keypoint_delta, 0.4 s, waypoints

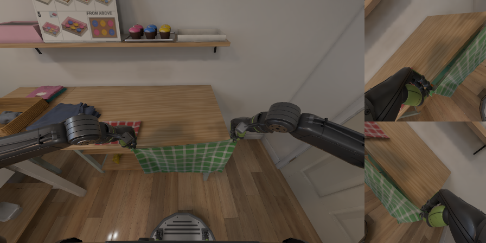R 225 427 310, 3 100 -9, -27 9 96, 0, tips 17 42 124, 22 51 126, 8 48 125, -12 47 122, -27 49 109. L -219 442 281, -2 100 -10, -20 -10 -97, 0, tips 16 -47 122, 27 -54 126, 4 -52 125, -12 -47 122, -27 -49 109. Base. Head 0 46. Camera 1429, 0 72 70, 100 0 0

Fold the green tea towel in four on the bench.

R498528503502501504502500504t502532482i496479490m498490495r500501500l500500500 L499525500501500503501500503t503476486i493518492m501507496r500500500l500500500 B500500500
